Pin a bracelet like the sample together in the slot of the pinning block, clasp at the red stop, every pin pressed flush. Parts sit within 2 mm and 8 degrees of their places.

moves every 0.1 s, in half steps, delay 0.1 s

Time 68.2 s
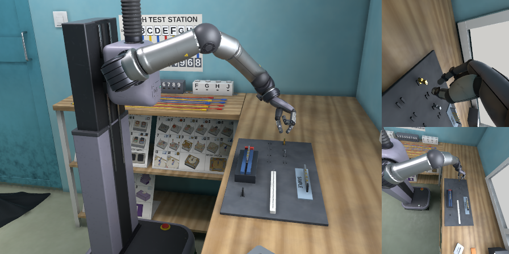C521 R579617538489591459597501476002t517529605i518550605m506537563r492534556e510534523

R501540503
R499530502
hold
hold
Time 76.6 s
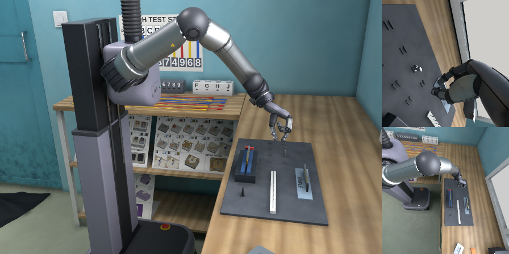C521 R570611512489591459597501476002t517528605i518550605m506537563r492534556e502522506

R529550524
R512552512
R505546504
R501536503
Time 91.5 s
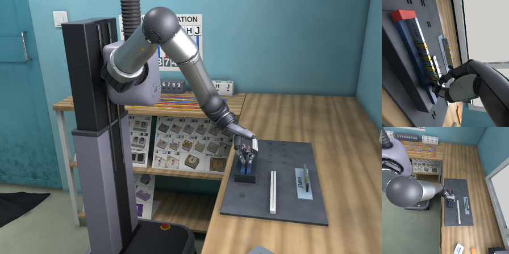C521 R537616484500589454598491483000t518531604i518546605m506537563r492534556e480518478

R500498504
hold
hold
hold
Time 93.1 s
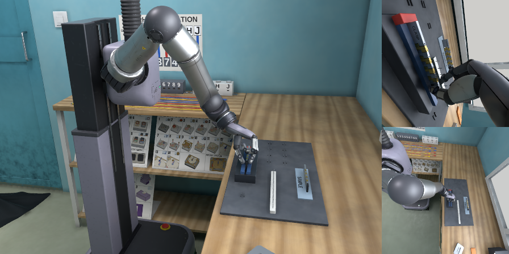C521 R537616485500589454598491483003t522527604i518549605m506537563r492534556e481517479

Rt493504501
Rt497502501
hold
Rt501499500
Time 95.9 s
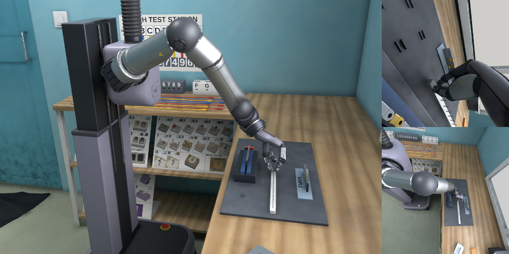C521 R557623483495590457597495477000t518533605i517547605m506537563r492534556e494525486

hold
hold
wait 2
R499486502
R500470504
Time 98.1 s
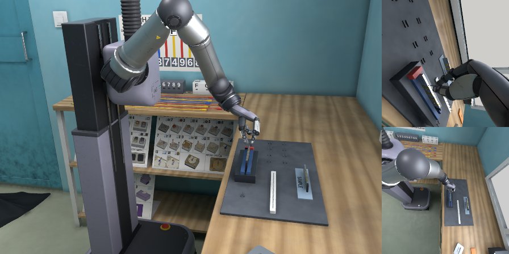C521 R541610505495590457597495476000t518533605i517547606m506537563r492534556e489511495

hold
R499500502
R500502500
hold
R500504500
R499504502
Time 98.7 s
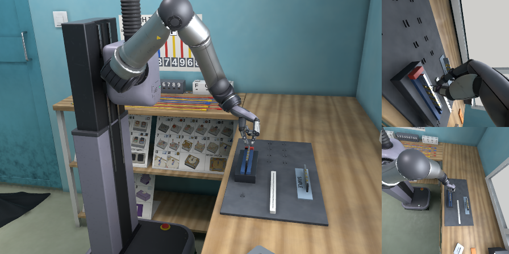C521 R542610505495590457597495476000t518533605i517547606m506537563r492534556e489511495

R499504502
R499502502
hold
hold
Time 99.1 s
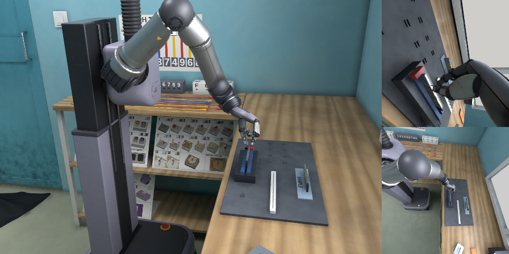C521 R542611505495590457597495476000t518533605i517547606m506537563r492534556e489512495

hold
hold
R499502502
R499504502
R499508502
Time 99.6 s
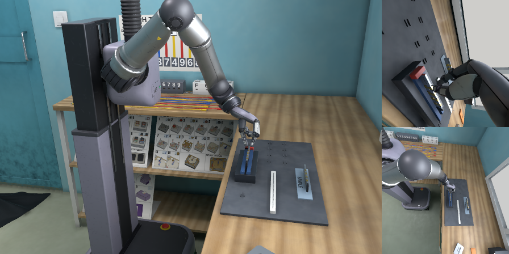C521 R541611505495590457597495477000t518533605i517547606m506537563r492534556e490512495

R499508502
R499510502
R499510502
R499508502
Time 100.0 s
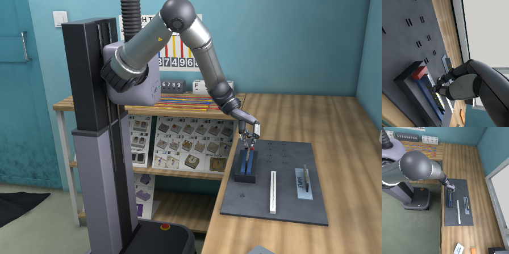C521 R541613505495590457597495476000t518533605i517547606m506537563r492534556e491513495

hold
hold
hold
hold
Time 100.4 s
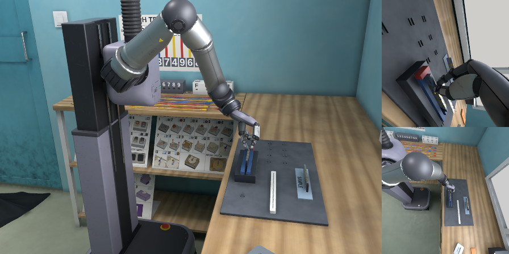C521 R541614505495590457597495476000t518533605i517547606m506537563r492534556e491514496

Rt500494500i500503500
hold
hold
Rt500498500
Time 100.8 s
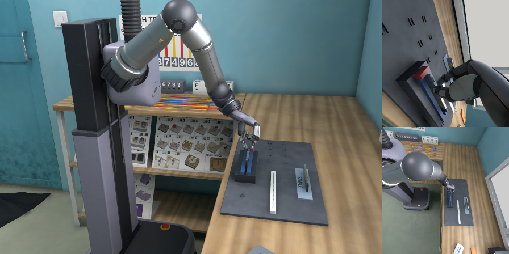C521 R541614505495590457597495476001t518529605i517549606m506537563r492534556e491514496

hold
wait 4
R501486498
R506472492
R518470464
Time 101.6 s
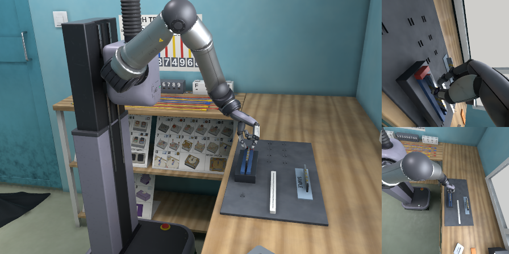C521 R542613505495590457597495477003t517528605i518550606m506537563r492534556e490513495

R534476436e472498461
R548484410e475508453
R554494397
R552506396
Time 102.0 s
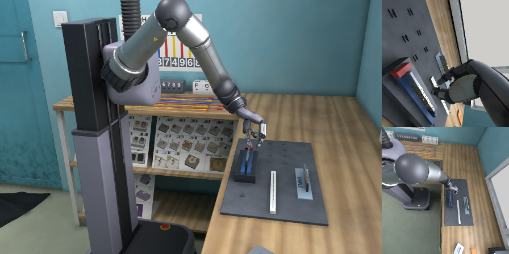C521 R547609494495590458597495476003t517528605i518550606m506537563r492534556e486513489

R547520407
R534536430
R523550454
R512554475
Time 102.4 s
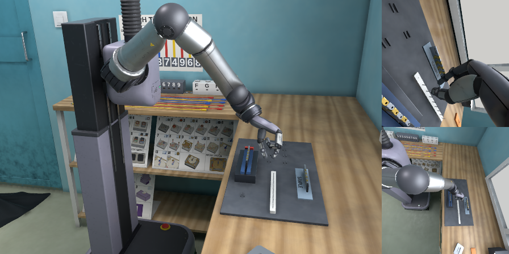C521 R554613480494590458597495476003t517528605i518550606m506537563r492534556e488519485

R505550489
R502540496
R499530502
hold
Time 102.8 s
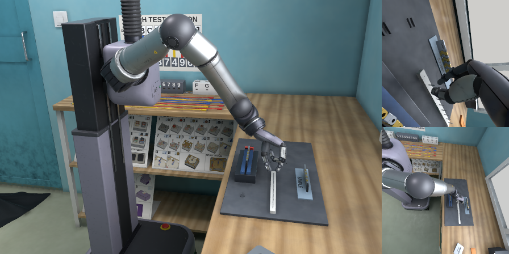C521 R555621478494590457597495476003t517528605i518550606m506537563r492534556e491524484

hold
hold
hold
Rt500506500i500497500
hold
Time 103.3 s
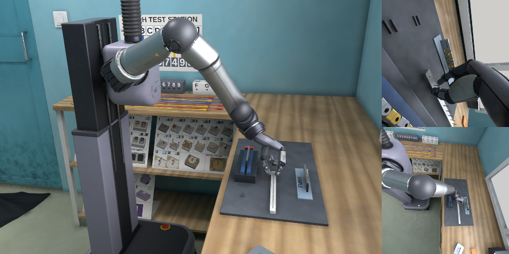C521 R555623478495590457597495476002t518528605i518550606m506537563r492534556e491525484

hold
Rt500502499
hold
hold
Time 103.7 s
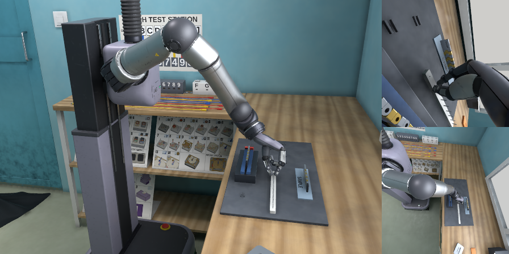C521 R555623478495590457597495477000t518534604i518547606m506537563r492534556e491525483

hold
hold
hold
R499486502
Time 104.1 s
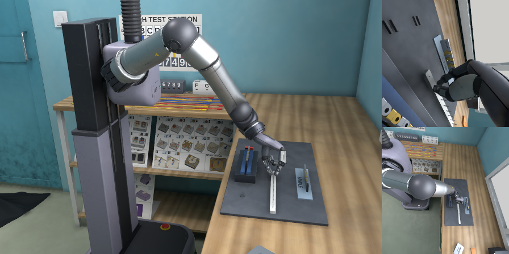C521 R555623478495590457597495476000t518534604i518547606m506537563r492534556e491525483

R498470504
R496444509
R489426519
R476424544
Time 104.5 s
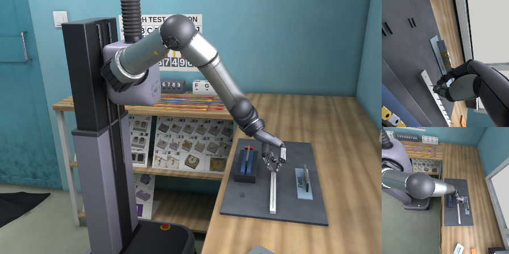C521 R555617478495590457597495477000t518534604i517547606m506537563r492534556e488520484

R461434566
R452458581
R448478586
R452492581
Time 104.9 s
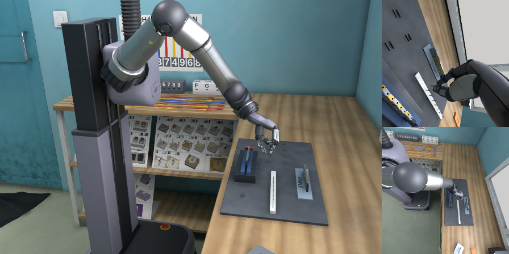C521 R549608488495590457597494477000t518534604i517547606m506537563r492534556e485512488

R456498572
R464502560
R471506548
R481510533
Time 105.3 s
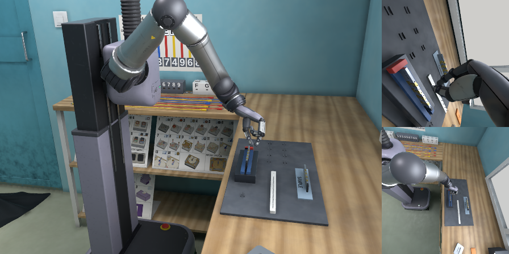C521 R543608499495590457597494477000t518534604i517547606m506537563r492534556e486510493

R489514519
hold
R498506504
hold
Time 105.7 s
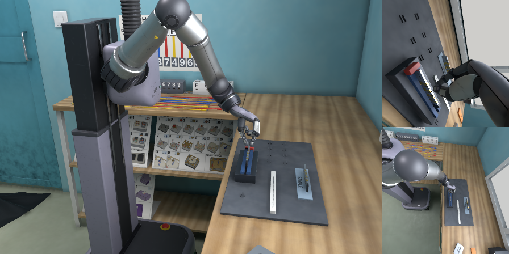C521 R541609502495590457597495477000t518534604i517547606m506537563r492534556e487511494

hold
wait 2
R502500501
R502502501
R502504501
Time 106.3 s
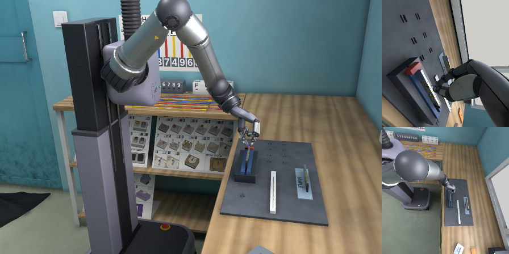C521 R541610502495590457597495477000t518534604i517547606m506537563r492534556e488511494

hold
R499504502
R499504502
hold
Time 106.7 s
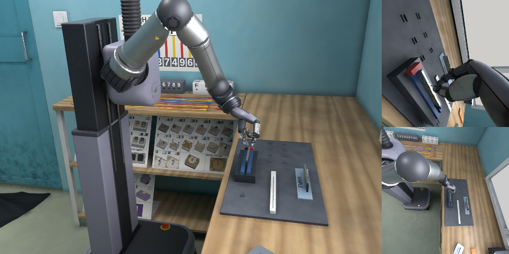C521 R541611502495590457597495476000t518534604i517547606m506537563r492534556e488512494

hold
hold
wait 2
R499502502
R499504502
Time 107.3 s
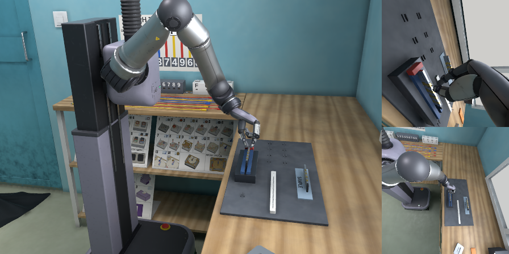C521 R541611502495590457597495476000t518534604i517547606m506537563r492534556e488512494

R499508502
R499508502
R499510502
R499510502
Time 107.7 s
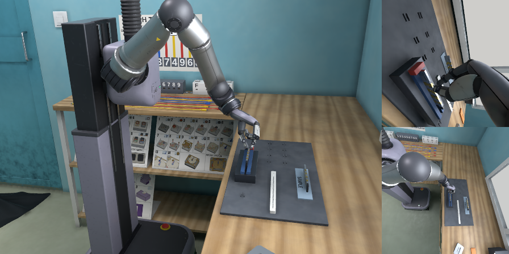C521 R541612502495590457597495476000t518534604i517547606m506537563r492534556e489513494

R499508502
hold
hold
hold
